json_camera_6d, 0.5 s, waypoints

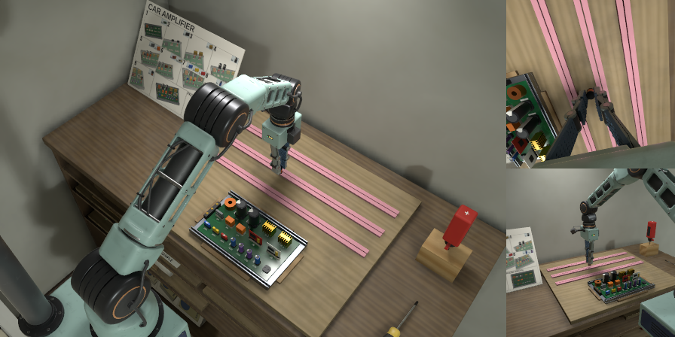R 75 -11 1418, 0 64 77, 64 -59 49, 16. Base. Camera 1170, 0 -64 -77
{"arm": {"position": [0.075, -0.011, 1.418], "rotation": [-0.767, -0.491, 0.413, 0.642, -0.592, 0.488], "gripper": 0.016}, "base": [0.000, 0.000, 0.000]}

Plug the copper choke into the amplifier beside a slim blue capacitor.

{"arm": {"position": [0.050, 0.112, 1.275], "rotation": [-0.767, -0.492, 0.412, 0.642, -0.588, 0.492], "gripper": 0.008}, "base": [0.000, 0.000, 0.000]}
